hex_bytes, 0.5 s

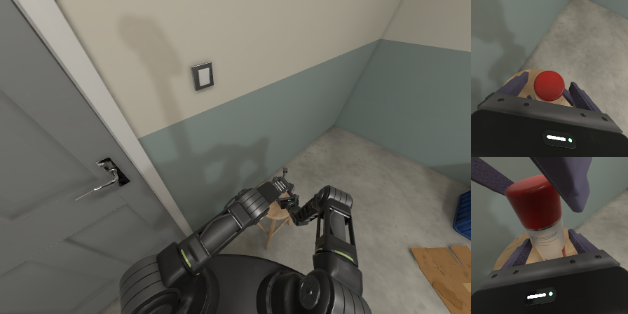R 310 958 566, -14 43 89, 99 0 16, 89. L 315 861 568, 35 77 54, 84 0 -54, 99. Camera 1469, 0 73 68, 100 0 0

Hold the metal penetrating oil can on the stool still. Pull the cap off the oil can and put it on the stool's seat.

8067FA8547F880A8197DF7FB80983D7FF80081AB4B
